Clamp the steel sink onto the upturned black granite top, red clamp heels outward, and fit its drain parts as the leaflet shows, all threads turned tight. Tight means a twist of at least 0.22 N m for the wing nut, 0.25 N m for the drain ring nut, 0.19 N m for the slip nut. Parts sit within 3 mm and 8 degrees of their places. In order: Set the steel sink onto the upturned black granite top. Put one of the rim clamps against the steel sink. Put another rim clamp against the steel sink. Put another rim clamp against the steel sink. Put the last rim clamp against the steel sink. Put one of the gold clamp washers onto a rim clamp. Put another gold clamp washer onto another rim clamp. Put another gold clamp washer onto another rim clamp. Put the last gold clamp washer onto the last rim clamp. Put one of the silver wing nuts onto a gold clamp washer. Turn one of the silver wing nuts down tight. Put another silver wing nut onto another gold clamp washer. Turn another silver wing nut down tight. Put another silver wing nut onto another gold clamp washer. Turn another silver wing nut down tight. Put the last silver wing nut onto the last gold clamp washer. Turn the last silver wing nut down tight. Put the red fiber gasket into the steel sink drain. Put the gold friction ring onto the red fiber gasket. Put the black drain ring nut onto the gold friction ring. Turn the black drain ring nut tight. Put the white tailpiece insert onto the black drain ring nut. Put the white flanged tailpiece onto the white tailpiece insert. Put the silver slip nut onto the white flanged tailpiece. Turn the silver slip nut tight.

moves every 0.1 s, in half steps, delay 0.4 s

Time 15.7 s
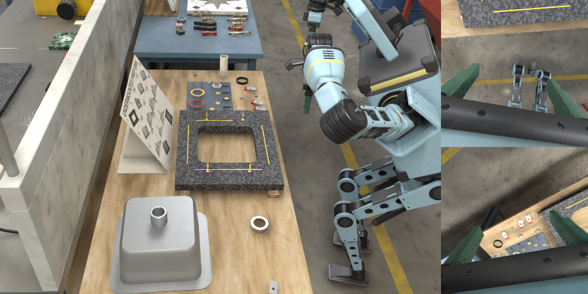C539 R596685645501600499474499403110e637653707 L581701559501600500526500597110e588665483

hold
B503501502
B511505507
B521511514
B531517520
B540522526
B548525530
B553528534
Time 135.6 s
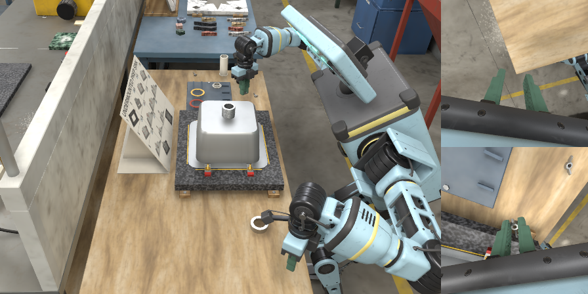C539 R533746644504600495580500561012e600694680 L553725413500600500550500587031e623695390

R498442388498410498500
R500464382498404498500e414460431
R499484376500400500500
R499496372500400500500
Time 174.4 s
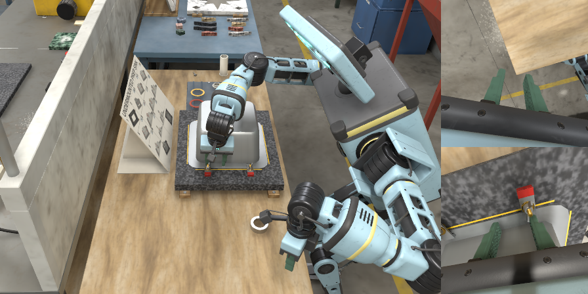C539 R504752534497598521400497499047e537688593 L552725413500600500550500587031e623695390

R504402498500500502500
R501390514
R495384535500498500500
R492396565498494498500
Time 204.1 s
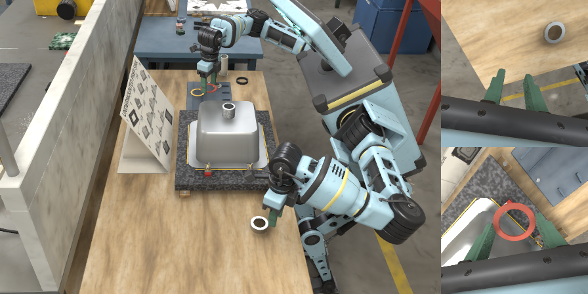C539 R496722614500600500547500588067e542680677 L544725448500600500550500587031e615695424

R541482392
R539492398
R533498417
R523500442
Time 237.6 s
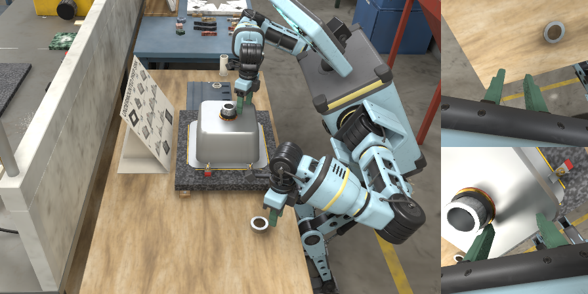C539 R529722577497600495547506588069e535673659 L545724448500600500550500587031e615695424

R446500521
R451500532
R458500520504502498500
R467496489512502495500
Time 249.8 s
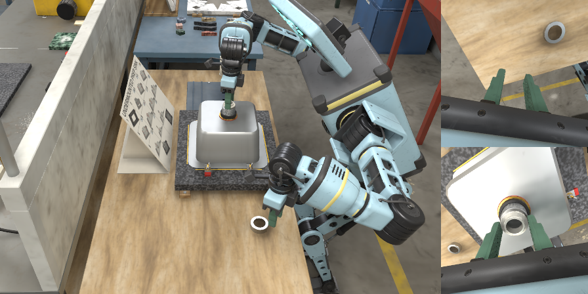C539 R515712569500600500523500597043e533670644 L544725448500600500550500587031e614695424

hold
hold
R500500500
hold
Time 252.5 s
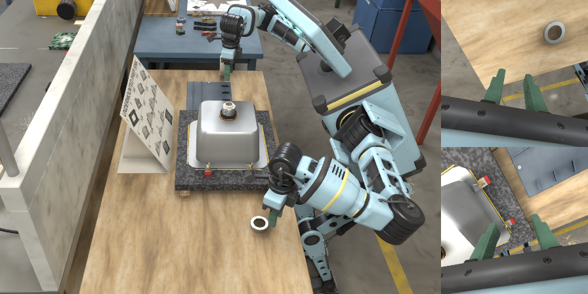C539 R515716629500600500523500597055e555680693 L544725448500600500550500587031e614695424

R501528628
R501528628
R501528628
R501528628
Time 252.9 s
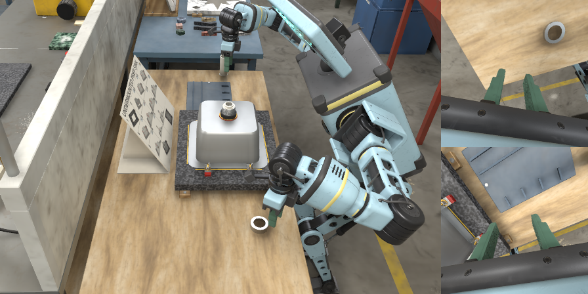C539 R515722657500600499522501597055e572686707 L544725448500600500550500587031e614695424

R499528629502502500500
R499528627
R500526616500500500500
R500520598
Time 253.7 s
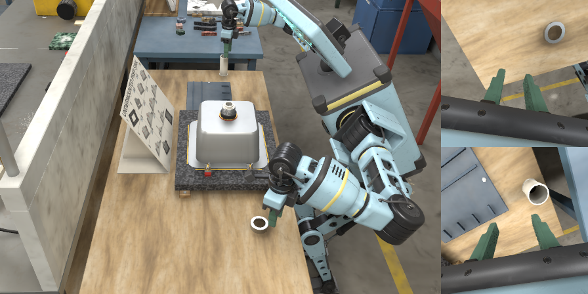C539 R515734714500600499523501597055e591694715 L544725448500600500550500587031e614695424

hold
hold
R488524501e492498501
R478548504e484500497
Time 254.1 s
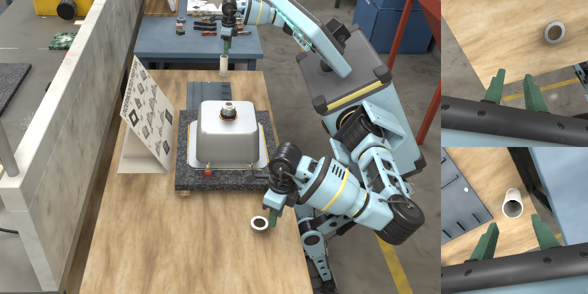C539 R515737724500600499523501597055e591695715 L544725448500600500550500587031e614695424

R482554504e488502499
R494552503
R500548500
R500544500
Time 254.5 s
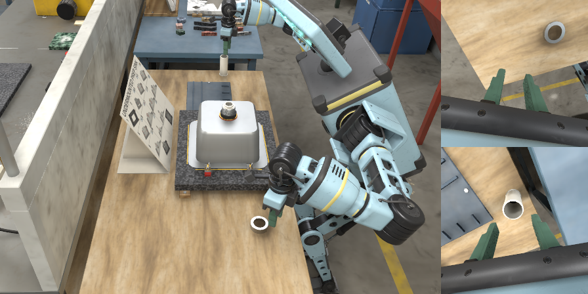C539 R514739724500600500523500597055e590694715 L544724448500600500550500587031e614695424

R500528500
R500512498
hold
R500500500
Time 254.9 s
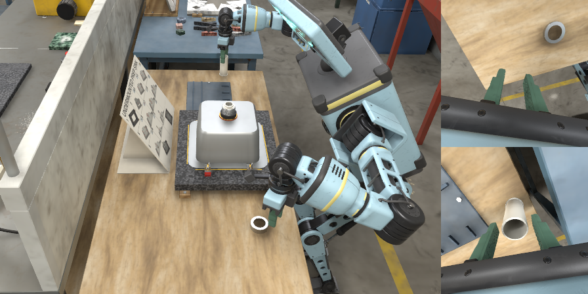C539 R512750724500600500523500597055e589696714 L544725448500600500550500587031e614695424

R500500500500500500460
R500500500500500500460
R500500500500500500460
R500500500500500500460
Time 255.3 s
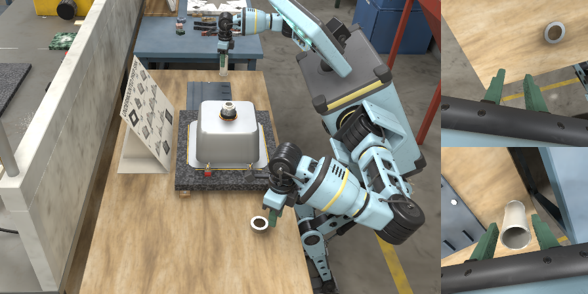C539 R511754724500600500523500597055e589696714 L544725448500600500550500587031e614695424

hold
hold
hold
hold
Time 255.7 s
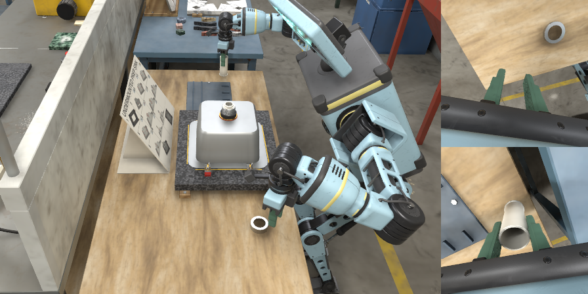C539 R511754724500600500523500597038e589696714 L544725448500600500550500587031e614695424

R500486500
R502472496
R502466472
R501466442
R502460411
R503452389
R504448379
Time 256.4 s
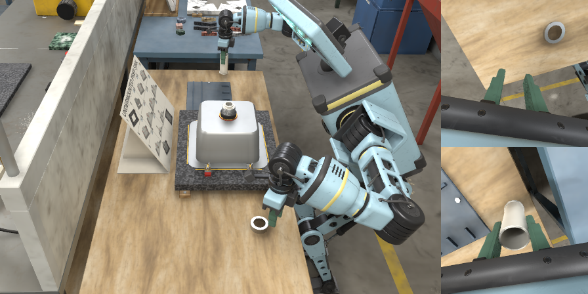C539 R512750723500600500523500597038e589696714 L544725448500600500550500587031e614695424

R504450379
R504450379e465482489 Le498500500
R504450377e456478484
R504450377500500500500e448478478
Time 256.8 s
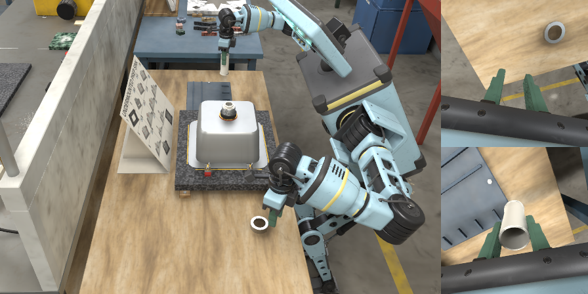C539 R512741702500600500523500597038e589695714 L544725448500600500550500587031e614695424

R504450379e441476473
R502448379e437472467
R502450379e430468458
R504450379e432462452
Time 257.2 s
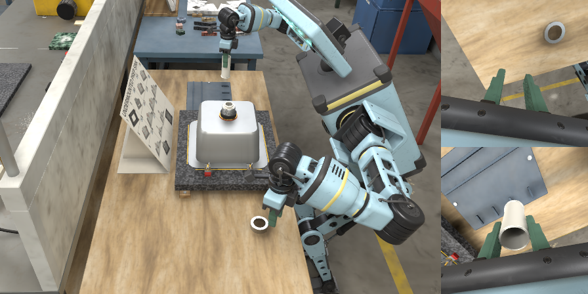C539 R513730676500600501523500597038e582691712 L544725448500600500550500587031e614695424

R502450379
R502450381
R502450381
R504450379e441454421
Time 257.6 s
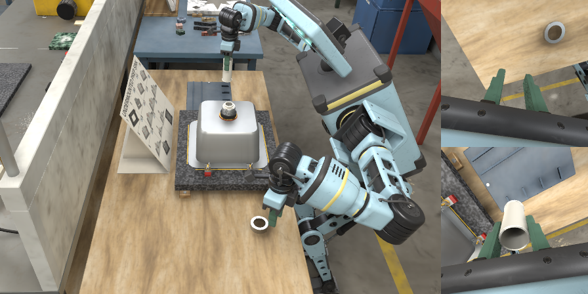C539 R514718649500600501523499597038e568685704 L544724448500600500550500587031e614695424

R504448379e446452412
R504450379e454452406
R502450379498500502500
R502452383
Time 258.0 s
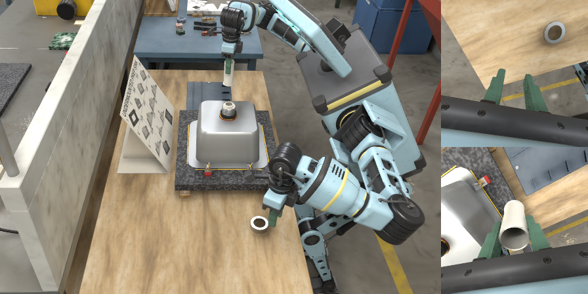C539 R515707622501600501523499597038e552676690 L544725448500600500550500587031e614695424

R505456389
R502466409
R502478434
R501500466
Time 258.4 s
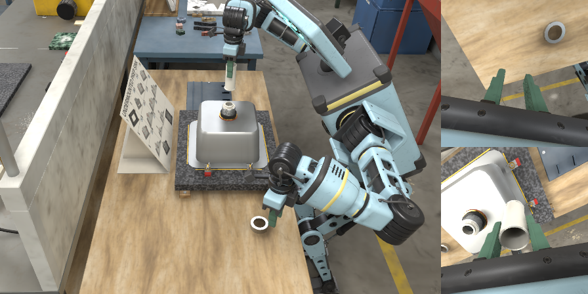C539 R516696596500600500523500597038e542665668 L544725448500600500550500587031e614695424

R499518490
R498518502
hold
hold
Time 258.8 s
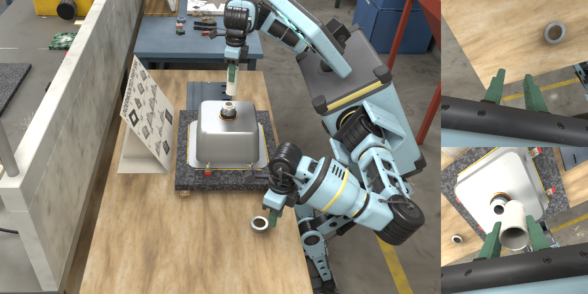C539 R517690578500600500523500597038e538659650 L544725447500600500550500587031e614695424

hold
R496500482
R491502465
R491510461
R493516466
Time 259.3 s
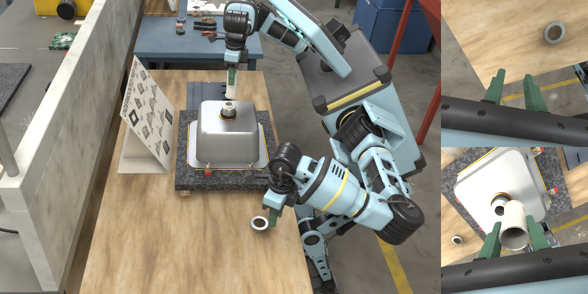C539 R517693578500600500523500597038e537660649 L544725448500600500550500587031e614695424

R496516480
R497512494
R500510500
R500508500
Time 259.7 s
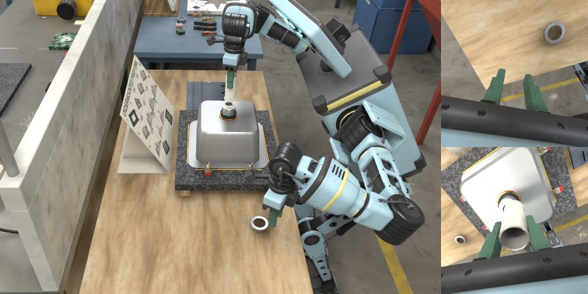C539 R516694572500600500523500597038e536660643 L544725447500600500550500587031e614695424

R500506500
R500506500
hold
hold
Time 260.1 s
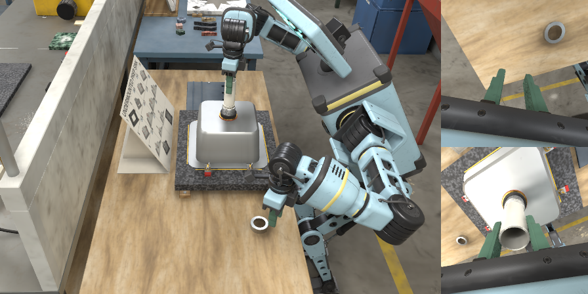C539 R515696569500600500523500597038e536662641 L544725448500600500550500587031e614695424

hold
R500498500500500500512
hold
R500500500
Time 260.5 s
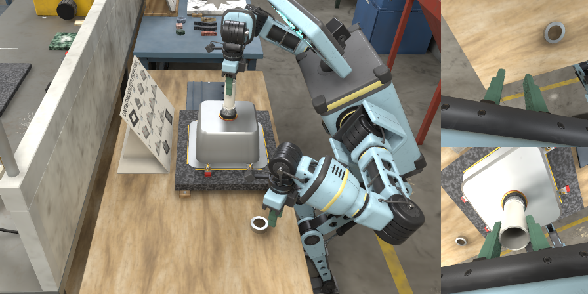C539 R515698569500600500523500597038e535662642 L544725448500600500550500587031e614695424

hold
R500492500 L499508506503506506540
R502474500 L493522517509518513540
R502456500 L491542531520538526540
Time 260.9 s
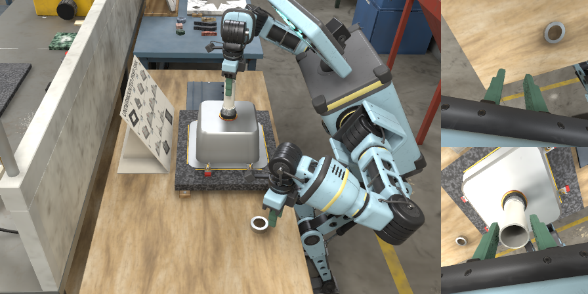C539 R515697569500600500523500597050e535662642 L544725448500600500550500587031e614695424

R502444500 L486560547535560539529
R498450522 L487566557548570542500
R490468565 L491562557551570538500
R485484602e513498581 L493556557553566532500
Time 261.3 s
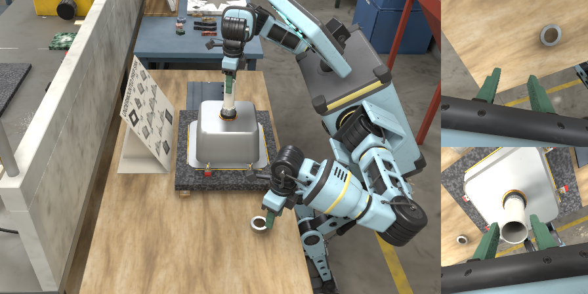C539 R515695569500600500523500597050e536661641 L544727449495600503555500583045e617697424

R484498616 L497558558554564521500
R484510618 L501560554554560515500
R486528618 L499550540539542511500
R490540621e539522601 L498534526520524504500
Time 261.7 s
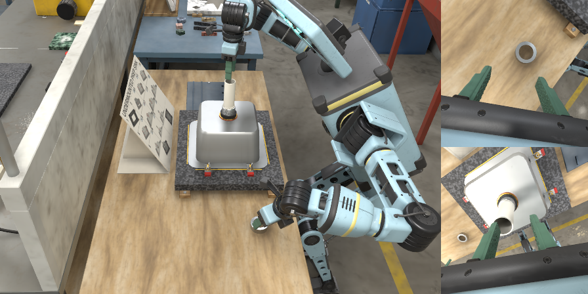C539 R514685578500600500523500597050e538657645 L541742462479586547591499542074e629703426

R499548625502502498500e549524602 L501518516508512501500
R507548624e550534596
R514550619e556544594
R520552619e564546589
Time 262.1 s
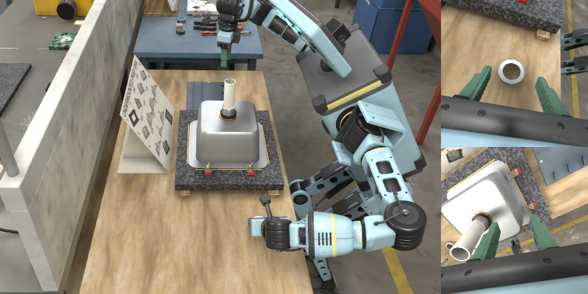C539 R510689604500600500523500597050e542662666 L541753472496563577600500506074e620701425

R526552618500502500500
R534550618 L500500500
R542550615
R548548610
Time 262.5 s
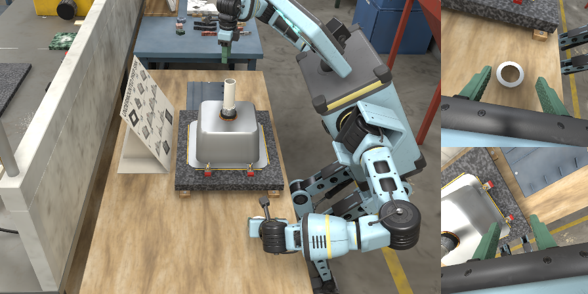C539 R512699632500600500524500597050e554669688 L541755473498562579600500502074e617700424

R553550608
R555550608
R555546600
R550542588
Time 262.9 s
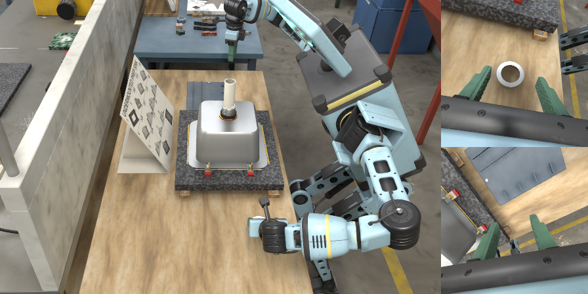C539 R520711657500600500525501597050e571680706 L541755473498562579600500503074e617700424

R536530565
R522518540
R510508519
hold
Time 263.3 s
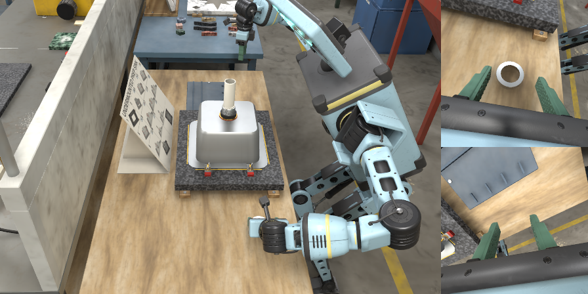C539 R532721680499600500525501597050e594691715 L541755473498562579600500503074e617700424

hold
hold
hold
L497510514
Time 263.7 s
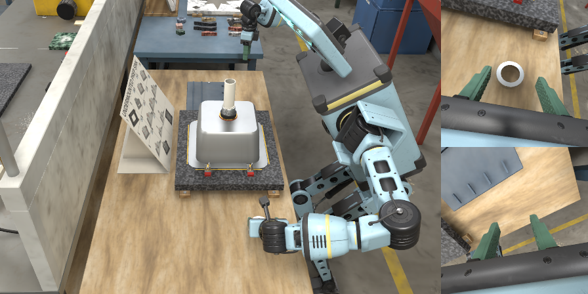C539 R536725688500600500525500597050e604695717 L541755473498562579600500503074e617700424

L494522529
L493526533502500500500
L492526529
L496536518
L499542506
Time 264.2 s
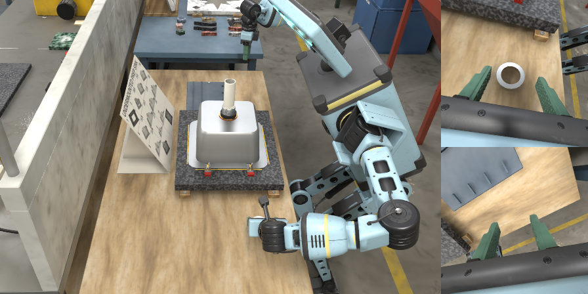C539 R536725688500600500525500597050e604695717 L541756476498562579600500502074e617700424

L502530500
L500510498
hold
L500500500
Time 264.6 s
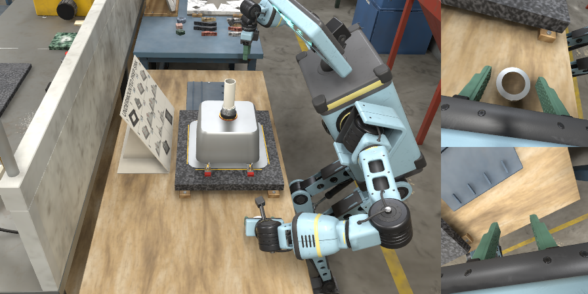C539 R536725688500600500525500597050e604695717 L540764481498561579600500502074e612699425

L500500500500498500460
L500500500500498500460
L500500500500500500460
L500500500500500500490
L500500500500500500490
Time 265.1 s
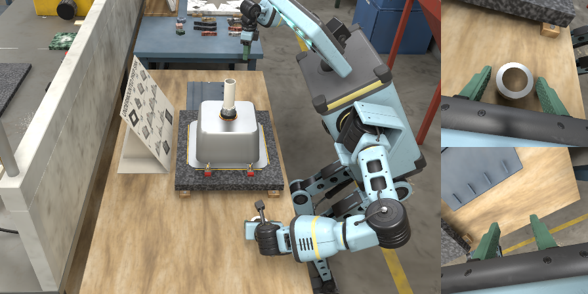C539 R536725688500600500525500597050e604695717 L540766481498561579600500503074e610699425

L500500500500500500490
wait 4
L500486500
L498470504
L494458523
L490448543
